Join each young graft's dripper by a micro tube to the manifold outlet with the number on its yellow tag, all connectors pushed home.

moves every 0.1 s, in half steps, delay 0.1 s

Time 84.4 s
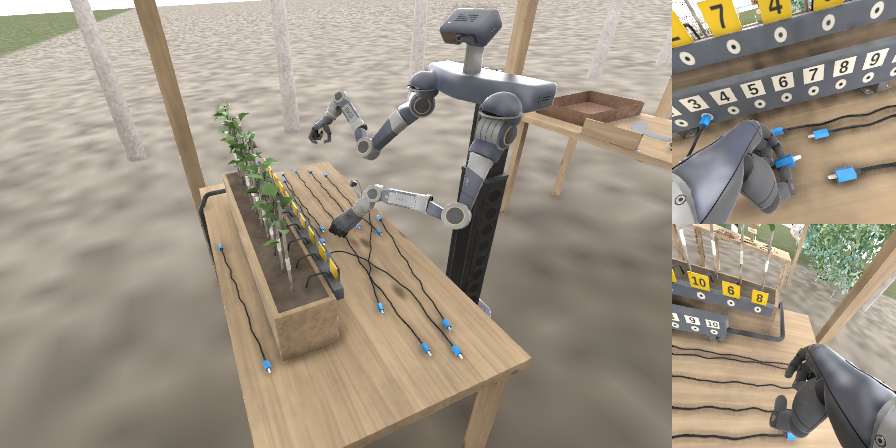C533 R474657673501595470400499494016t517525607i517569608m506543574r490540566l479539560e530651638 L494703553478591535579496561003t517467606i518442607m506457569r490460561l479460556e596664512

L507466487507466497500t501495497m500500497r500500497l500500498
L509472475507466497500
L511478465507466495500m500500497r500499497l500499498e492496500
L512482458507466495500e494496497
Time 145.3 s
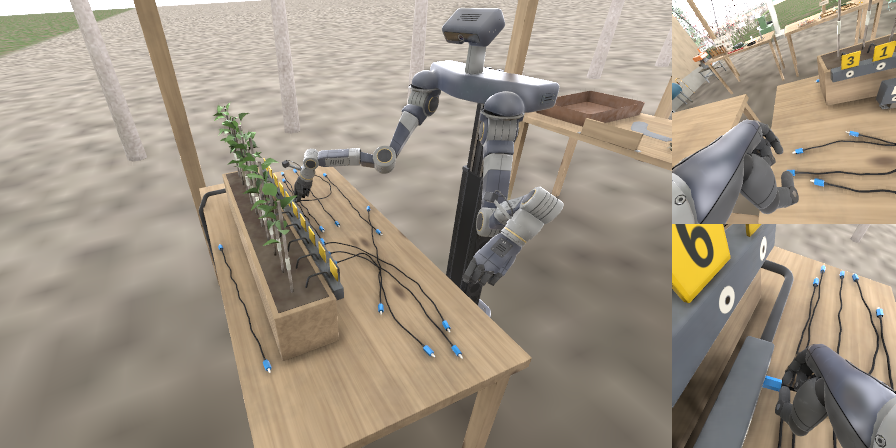C533 R446700606478590461474533591000t516538605i519556608m506544568r490541560l479540554e542646592 L582657427479595521573501569015t517475607i517432607m507456574r490460566l479461559e618658489

Rt502500500m500500501l501500501
hold
R485496491t501500500i500498500
R498498500t500501500i500499500m500500499r500500499l499500499
R505490507t500498500i500502500
R510478512500496502500t500497500i500503499
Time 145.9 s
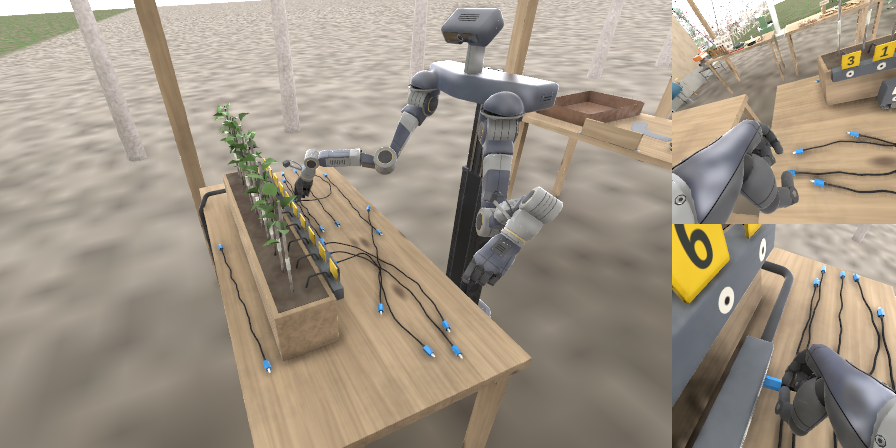C533 R446700606478589461473533590000t516538605i518557608m506544567r490541560l478540554e543647591 L581658426479595521573500569015t517475607i517432607m507456574r490460566l479461559e618658489

R517466518500490502500t500495500i500504499
R524464521501482504500t500491501i499509500m500500502r500500502l501500502e516506489
R528468522501476506500t500490501i498509500m500500505r500500503l501499504
R529476520501470506500i499507500m500500506
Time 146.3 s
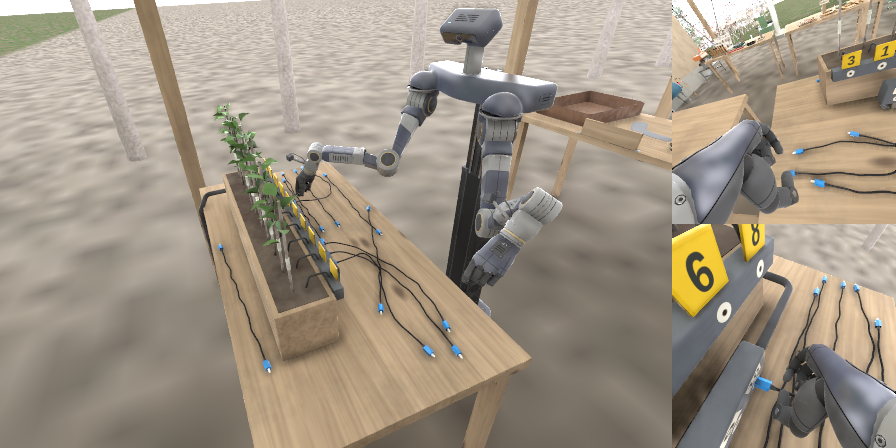C533 R451692610480589458458531585012t516528606i517567608m506543570r490541562l479539557e548649589 L581658426479595521573500569015t517475607i517432607m507456574r490460566l479461559e618659489

R528482516503466507500t501496500r500500502
R528482512502464509500r500500502l500500502
R527486505502462509500m500500501
R525490497502464509500m500500501r499500502
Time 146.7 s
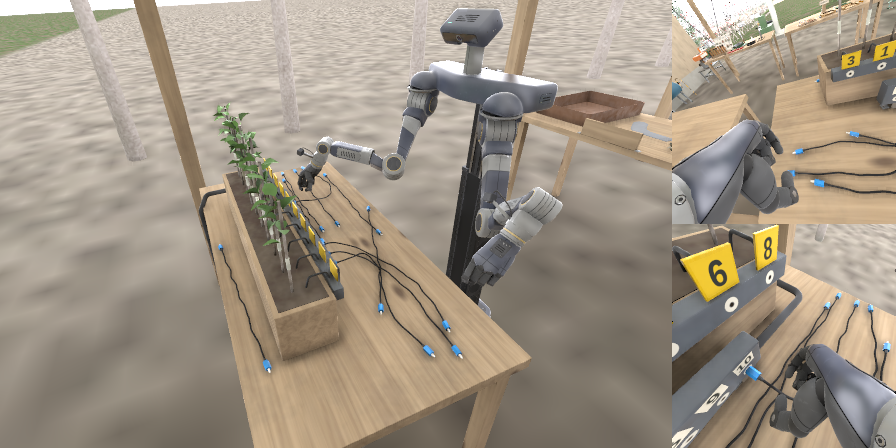C533 R457689611487589455435526571015t517526606i517568608m506544573r490541564l478539559e554654591 L581658426479595521573500569015t517475607i517432607m507456574r490460566l479461559e618659489

R523494486502464509500
R521498476502464509500r500499501
R521502467501464506500r500499501
R519504465501464506500
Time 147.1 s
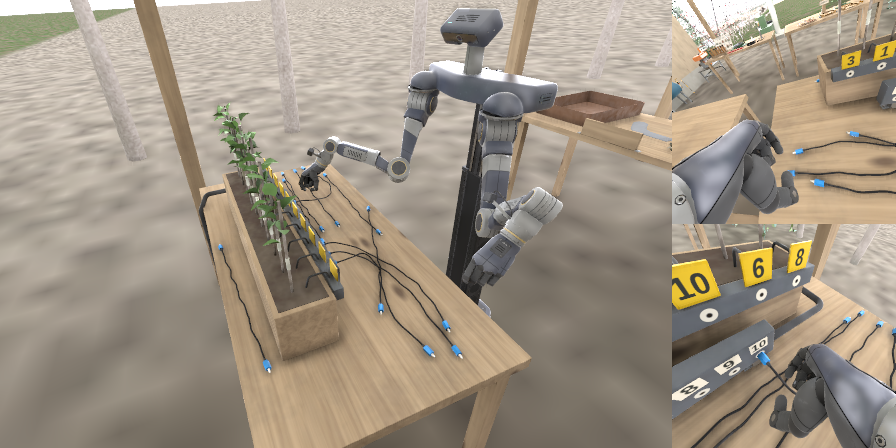C533 R462688606493589454418521554015t517526606i517568608m506544574r490541566l478539559e559659593 L581658426479595521573500569015t517475607i517432607m507456574r490460566l479461559e618659489

R517504465502464509500
R517504463502464509500
R519504463500464508500e515510507
R519504465500464508500
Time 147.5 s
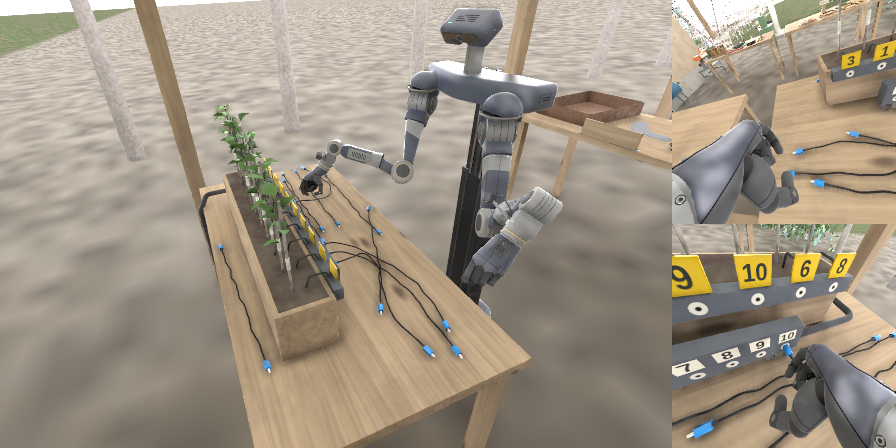C533 R466689596501589455405514526015t517526606i517568608m506544574r490540566l478539559e563662595 L581658426479595521573500569015t517475607i517432607m507456574r490460566l479461559e618659489

R517504463502464509500
R517504463502464509500
R519504463500464508500
R519504463500464508500
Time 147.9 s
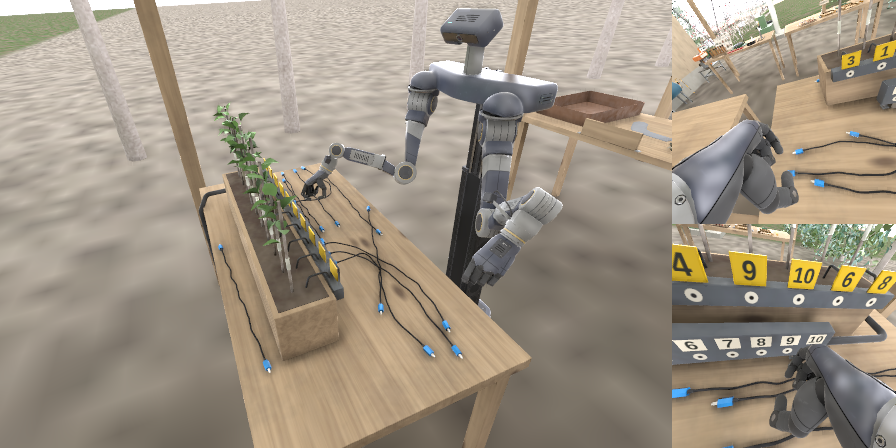C533 R470690587507590458400507499015t517526606i517568608m506544574r490540566l478539559e566664598 L581658426479595521573500569015t517475607i517432607m507456574r490460566l479461559e618659489

R519504463500464508500
R517504463500464508500
R517508467503466507500
R516514470503470507500
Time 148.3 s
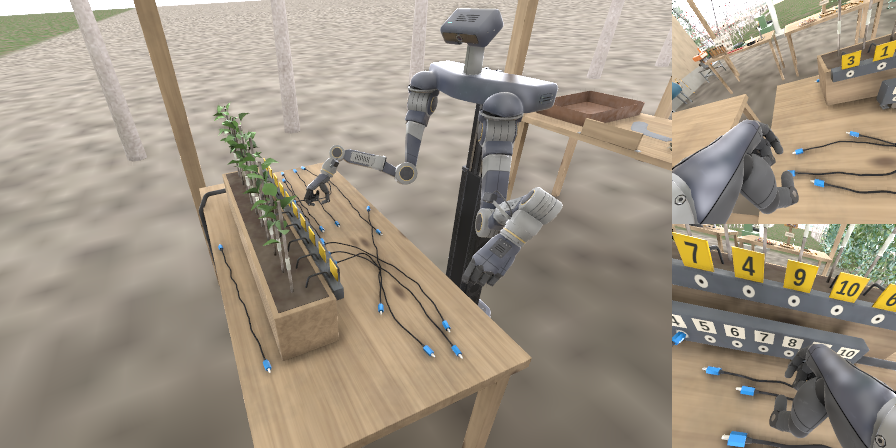C533 R474692580512592462403502476015t517526606i517568608m506544574r490540566l478539559e566666600 L581658426479595521573500569015t517475607i517432607m507456574r490460566l479461559e618659489

R513522476501476506500
R509528485499484504500
R505530493500490502500
R502526498e502500498
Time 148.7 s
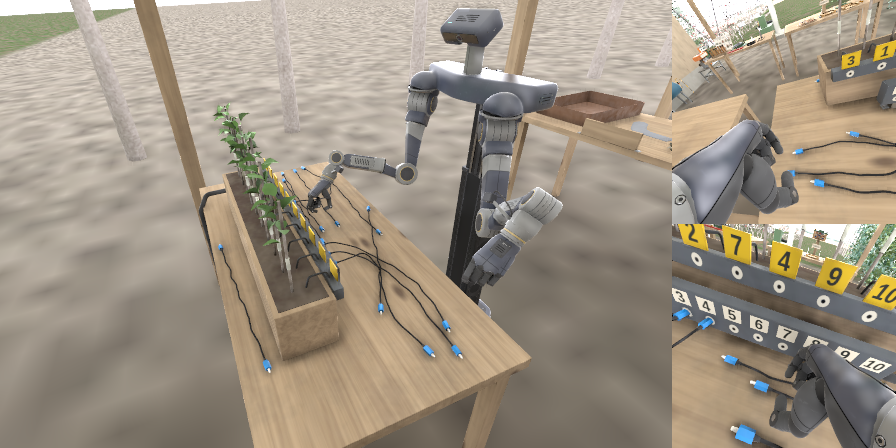C533 R476698576514592464408500462015t517526606i517568608m506544574r490540566l478539559e567667602 L581658426479595521573500569015t517475607i517432607m507456574r490460566l479461559e618659489

R502516502
R502506502
hold
hold
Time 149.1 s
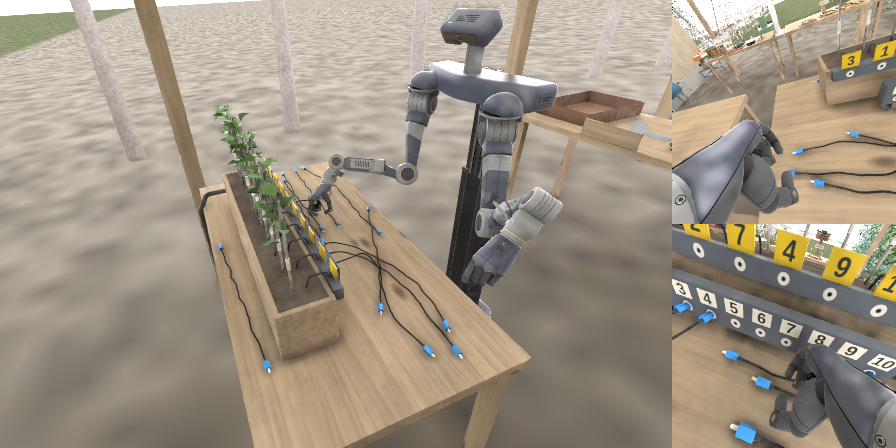C533 R476700576514592464407500462015t517526606i517568608m506544574r490540566l478539559e567667602 L581658426479595521573500569015t517475607i517432607m507456574r490460566l479461559e618659489

hold
hold
hold
R500496502
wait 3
R501518482
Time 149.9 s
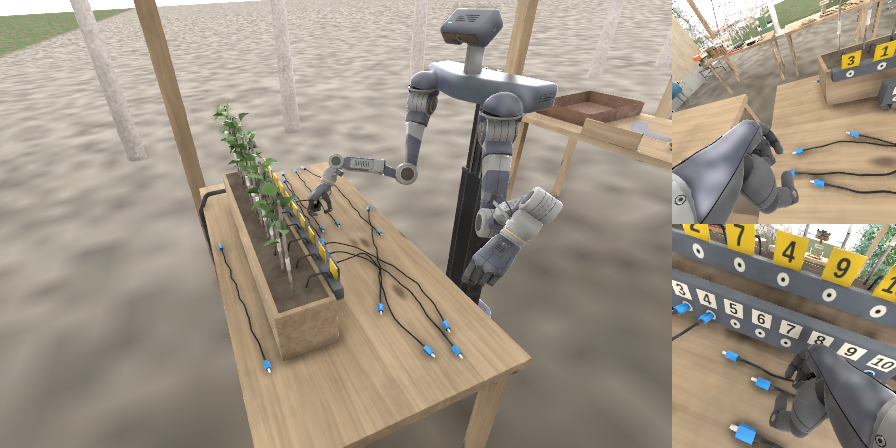C533 R475700576514592464407500462015t517526606i517568608m506544574r490540566l478539559e567667602 L581658426479595521573500569015t517475607i517432607m507456574r490460566l479461559e618659489

R503536464498500500500
R503540462
R501534472
R501532486500498500500
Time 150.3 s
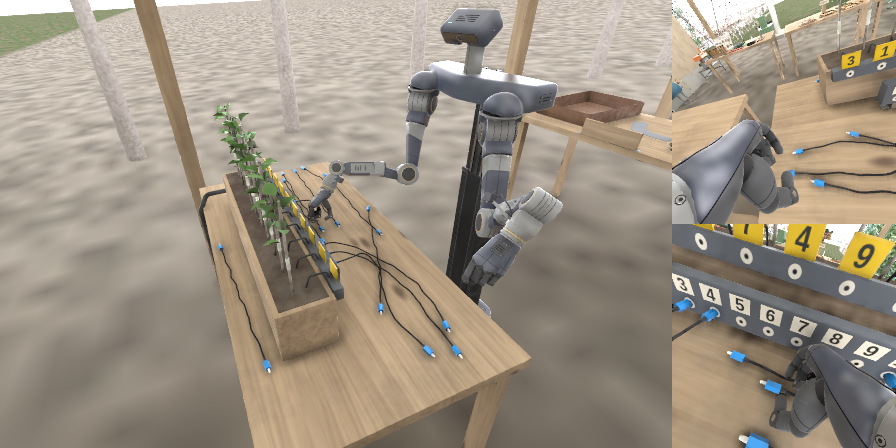C533 R476707569515592464407500462015t517526606i517568608m506544574r490540566l478539559e568667601 L581658426479595521573500569015t517475607i517432607m507456574r490460566l479461559e618659489

R501528496
R504516501
R507506503
R506510503
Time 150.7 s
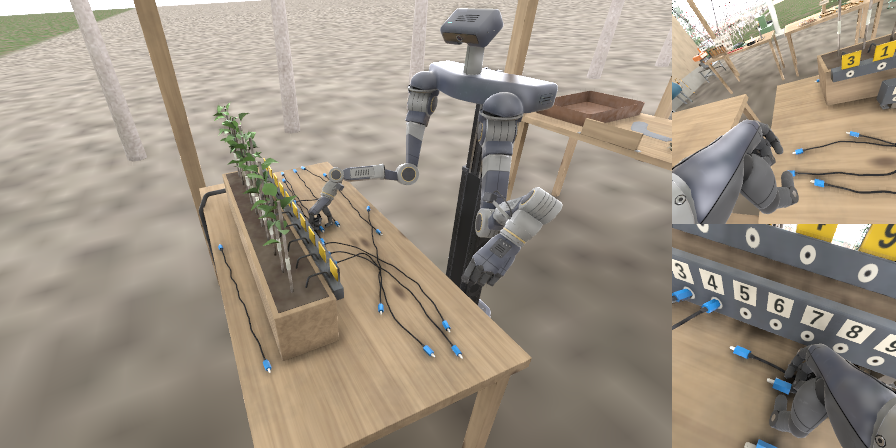C533 R476712567515592464408500461015t517526606i517568608m506544574r490540566l478539559e569667602 L581658426479595521573500569015t517475607i517432607m507456574r490460566l479461559e618659489

R502516502
R502512502
hold
Rt500500501
